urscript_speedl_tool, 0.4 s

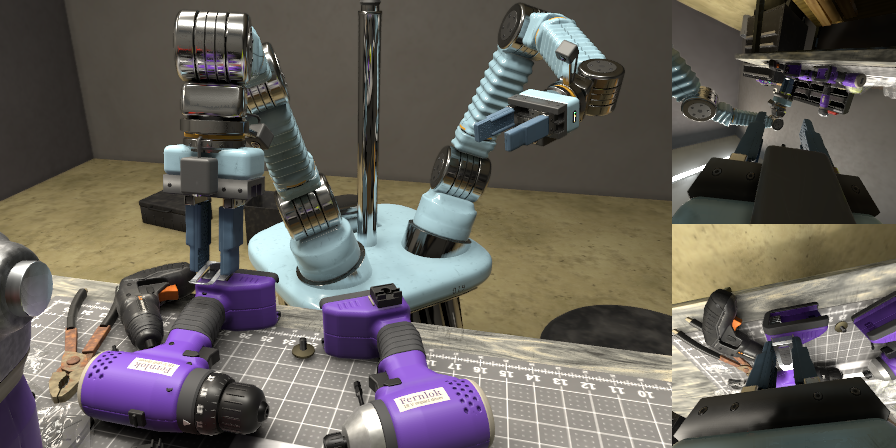R -135 284 554, -5 98 -21, 97 0 -25, 25. L 234 216 814, -83 21 -52, 53 0 -85, 50. Camera 366, 0 40 92, 100 1 0

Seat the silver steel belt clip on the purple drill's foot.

speedl(in_tool([-0.001, 0.000, 0.003, 0.00, 0.01, 0.00]), a=5) # right
rq_move(121) # right
speedl(in_tool([0.001, 0.001, 0.001, 0.00, 0.00, 0.00]), a=5) # left
rq_move(120) # left
